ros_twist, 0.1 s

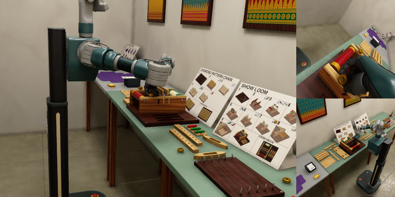R 418 -32 942, 0 0 -100, -25 97 0, 9, tips 0 30 125, 31 65 125, 7 44 69, -10 41 63, -22 40 56. Base. Camera -181 -1612 1348, 33 91 -25, 94 -33 5

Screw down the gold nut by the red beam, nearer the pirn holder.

twist: {linear: {x: 0.000, y: 0.000, z: 0.000}, angular: {x: 0.00, y: 0.00, z: 0.00}}
gripper: {position: 0.000}
thumb: {thumb_x: 0.038, thumb_y: 0.049, thumb_z: -0.003}
index: {index_x: -0.034, index_y: -0.050, index_z: -0.013}
middle: {middle_x: 0.000, middle_y: 0.000, middle_z: 0.000}
ring: {ring_x: 0.000, ring_y: 0.000, ring_z: 0.000}
little: {little_x: 0.000, little_y: 0.000, little_z: 0.000}
cmd_vel: {linear: {x: 0.000, y: 0.000}, angular: {z: 0.00}}
